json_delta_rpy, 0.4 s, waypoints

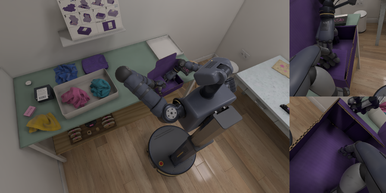R 462 -121 816, 1 2 -100, -9 100 2, 96, tips 16 -8 123, 21 105 124, 4 108 125, -13 107 122, -28 104 102. L 366 21 909, -27 -27 -92, -60 80 -5, 62, tips 15 -8 124, 21 -86 125, 5 -86 125, -12 -86 121, -27 -88 110. Base. Camera -191 564 2001, 44 -29 -85, -47 -88 6

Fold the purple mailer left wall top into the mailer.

{"right": {"position": {"x": -2.0, "y": -2.4, "z": -13.9}, "rotation": {"roll": -1.9, "pitch": 0.8, "yaw": 0.0}, "thumb": {"thumb_x": 1.1, "thumb_y": 0.8, "thumb_z": 0.3}, "index": {"index_x": 0.0, "index_y": 1.1, "index_z": -0.4}, "middle": {"middle_x": 0.0, "middle_y": -2.0, "middle_z": 1.0}, "ring": {"ring_x": 0.1, "ring_y": -0.6, "ring_z": 0.0}, "little": {"little_x": -0.1, "little_y": -0.2, "little_z": 0.1}}, "left": {"position": {"x": 8.0, "y": -2.0, "z": -12.0}, "rotation": {"roll": 2.8, "pitch": -9.0, "yaw": -13.8}, "grip": 0.60, "thumb": {"thumb_x": 1.0, "thumb_y": -5.0, "thumb_z": 0.0}, "index": {"index_x": 0.0, "index_y": 3.4, "index_z": 0.0}, "middle": {"middle_x": -0.6, "middle_y": 1.3, "middle_z": 0.2}, "ring": {"ring_x": -0.5, "ring_y": 1.3, "ring_z": 0.0}, "little": {"little_x": -0.1, "little_y": 2.4, "little_z": -0.3}}}
